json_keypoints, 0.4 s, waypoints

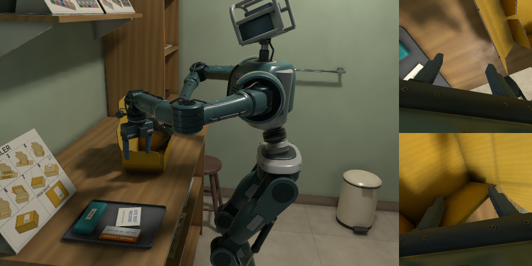R 514 -120 58, 64 -6 -76, 76 -6 64, 81. L 472 244 144, 3 -3 -100, -65 -76 0, 80. Base. Camera 111 1383 649, 11 -94 -34, -99 -12 2
{"right": {"points": [437.5, -112.9, 150.1, 475.9, -117.5, 25.8, 553.0, -123.1, 91.0]}, "left": {"points": [467.9, 247.3, 264.1, 439.5, 205.8, 144.3, 504.1, 281.8, 144.1]}, "base": [0.0, 0.0, 0.000]}

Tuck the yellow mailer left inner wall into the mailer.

{"right": {"points": [442.3, -114.8, 141.7, 475.3, -118.9, 16.1, 554.3, -124.6, 76.7]}, "left": {"points": [487.2, 230.3, 211.8, 439.5, 168.1, 108.2, 503.3, 240.6, 83.3]}}
